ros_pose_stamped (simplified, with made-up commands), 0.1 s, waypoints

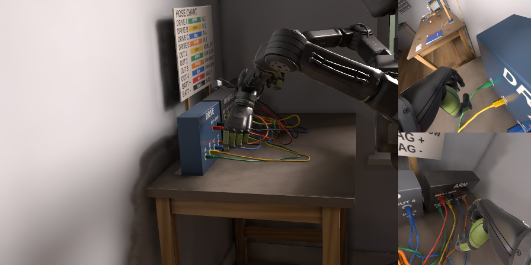R 471 -357 163, 15 10 -98, 58 -81 0, 26, tips 17 18 107, 17 75 108, 6 44 74, -10 40 66, -21 39 59. L 517 146 74, 22 -7 -97, 1 -100 7, 9, tips 17 -30 106, 18 -64 108, 6 -43 74, -10 -40 64, -22 -40 58. Base. Camera 137 1486 504, 32 -91 -26, -95 -31 -7
right_pose: {position: {x: 0.4706, y: -0.3575, z: 0.1628}, orientation: {x: -0.948, y: -0.304, z: -0.086, w: 0.027}}
right_gripper: {position: 0.0261}
right_thumb: {thumb_x: 0.0166, thumb_y: 0.0182, thumb_z: 0.1068}
right_index: {index_x: 0.0166, index_y: 0.0751, index_z: 0.1077}
right_middle: {middle_x: 0.0060, middle_y: 0.0436, middle_z: 0.0738}
right_ring: {ring_x: -0.0100, ring_y: 0.0403, ring_z: 0.0658}
right_little: {little_x: -0.0212, little_y: 0.0395, little_z: 0.0593}
left_pose: {position: {x: 0.5166, y: 0.1463, z: 0.0735}, orientation: {x: 0.993, y: 0.011, z: 0.109, w: 0.036}}
left_gripper: {position: 0.0086}
left_thumb: {thumb_x: 0.0175, thumb_y: -0.0300, thumb_z: 0.1065}
left_index: {index_x: 0.0179, index_y: -0.0639, index_z: 0.1078}
left_middle: {middle_x: 0.0064, middle_y: -0.0432, middle_z: 0.0737}
left_ring: {ring_x: -0.0097, ring_y: -0.0402, ring_z: 0.0639}
left_little: {little_x: -0.0218, little_y: -0.0396, little_z: 0.0579}
base: {forward: 0.0000, left: 0.0000, turn_left: 0.000}

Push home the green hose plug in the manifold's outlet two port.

right_pose: {position: {x: 0.4711, y: -0.3578, z: 0.1631}, orientation: {x: -0.949, y: -0.302, z: -0.087, w: 0.028}}
right_gripper: {position: 0.0262}
right_thumb: {thumb_x: 0.0165, thumb_y: 0.0180, thumb_z: 0.1069}
right_index: {index_x: 0.0166, index_y: 0.0752, index_z: 0.1077}
right_middle: {middle_x: 0.0057, middle_y: 0.0438, middle_z: 0.0742}
right_ring: {ring_x: -0.0101, ring_y: 0.0402, ring_z: 0.0654}
right_little: {little_x: -0.0217, little_y: 0.0397, little_z: 0.0592}
left_pose: {position: {x: 0.5072, y: 0.1465, z: 0.0765}, orientation: {x: 0.994, y: 0.011, z: 0.107, w: 0.034}}
left_gripper: {position: 0.0094}
left_thumb: {thumb_x: 0.0174, thumb_y: -0.0297, thumb_z: 0.1063}
left_index: {index_x: 0.0175, index_y: -0.0647, index_z: 0.1077}
left_middle: {middle_x: 0.0064, middle_y: -0.0435, middle_z: 0.0732}
left_ring: {ring_x: -0.0097, ring_y: -0.0403, ring_z: 0.0652}
left_little: {little_x: -0.0208, little_y: -0.0397, little_z: 0.0588}
base: {forward: -0.0001, left: -0.0002, turn_left: 0.000}
